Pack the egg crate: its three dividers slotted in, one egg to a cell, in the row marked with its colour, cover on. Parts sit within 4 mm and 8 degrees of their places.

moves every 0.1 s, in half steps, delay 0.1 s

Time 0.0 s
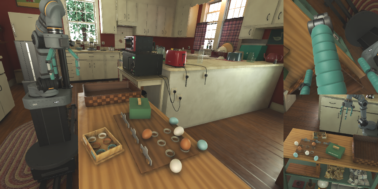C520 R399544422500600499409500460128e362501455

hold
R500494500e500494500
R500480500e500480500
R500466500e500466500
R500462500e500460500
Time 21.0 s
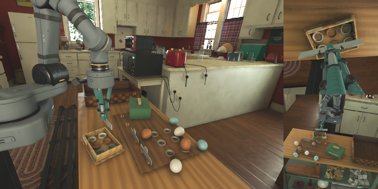C520 R462577376500600501592500460007e419465389

R494564483497494499500e537522480
R497536495
R497512499
hold
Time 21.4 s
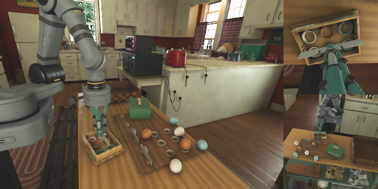C520 R460590372500600500593500464007e427469384

hold
R499512498
R499526498500498500500e510516493
R500530500e514518493
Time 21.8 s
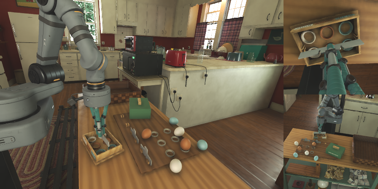C520 R460591371501600500593499464007e427469384

R498528501
R500526500
R500524500
R500514500
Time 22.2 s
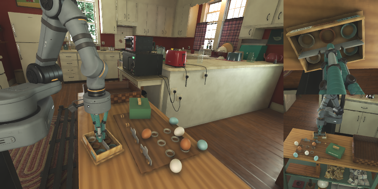C520 R460597371500600500594500465007e431473382

R500506500
hold
hold
R500500500
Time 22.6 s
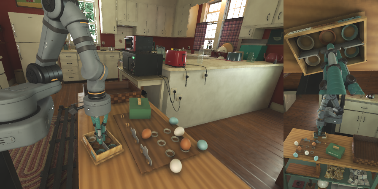C520 R460599371501600500594500465007e433474382

hold
hold
hold
R500500500500500500514
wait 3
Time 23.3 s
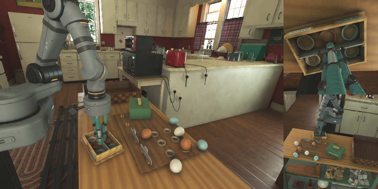C520 R460599371501600500594500465017e433474382

hold
hold
R500492500
R500474500
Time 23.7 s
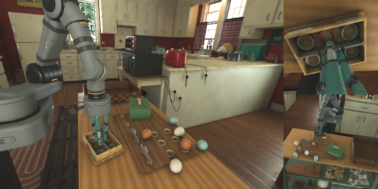C520 R460599371501600500594500465022e433474382

R500458500
R505450502502502499500
R522452509500506500503
R557462521500512500500
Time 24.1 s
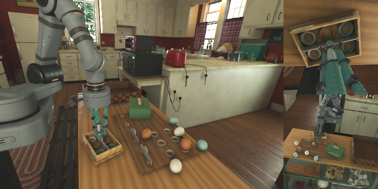C520 R460591371501600500593499464021e427470384

R584472533501518502500
R599484539501520502500
R600494538500520500500
R595502536500520500500
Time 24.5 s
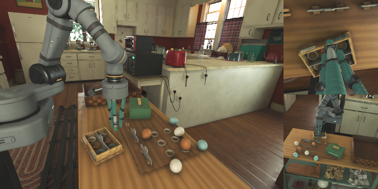C520 R479584378500600500588500452025e433471387

R582510532502516499500
R558520523501512497500
R533522513501508497500
R514512506
